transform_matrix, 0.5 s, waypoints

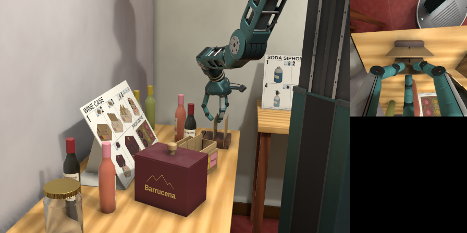R -3 -446 108, 0 1 -100, 93 36 0, 23, tips 0 -20 152, 17 10 153, -17 10 152. Base. Camera 760 811 537, -41 -87 -28, -91 42 2
matrix: -0.359 0.933 0.002 -0.003 0.933 0.359 0.007 -0.446 0.006 0.004 -1.000 0.108; gripper: 0.023; thumb: 0.000 -0.020 0.152; index: 0.017 0.010 0.153; middle: -0.017 0.010 0.152
base: 0.000 0.000 0.000

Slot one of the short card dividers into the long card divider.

gripper: 0.011; thumb: 0.000 -0.012 0.152; index: 0.011 0.006 0.152; middle: -0.012 0.007 0.152
